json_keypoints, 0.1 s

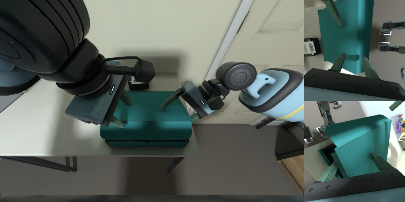R 434 -78 114, -15 68 -72, 27 73 63, 98. L 384 74 203, 20 -14 -97, -95 21 -22, 52. Base. Head 0 49. Camera 231 0 423, 66 0 -75, 0 -100 0
{"right": {"points": [451.2, -160.0, 200.0, 418.1, -121.1, 76.5, 449.4, -35.6, 151.2]}, "left": {"points": [360.3, 91.1, 319.6, 349.2, 81.9, 195.1, 418.2, 66.7, 211.2]}, "base": [0.0, 0.0, 0.000], "head": [0.000, 0.850]}

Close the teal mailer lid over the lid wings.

{"right": {"points": [451.1, -159.9, 199.9, 418.0, -121.1, 76.4, 449.2, -35.6, 151.0]}, "left": {"points": [358.4, 68.0, 317.4, 345.7, 61.2, 192.9, 415.9, 50.5, 207.5]}}
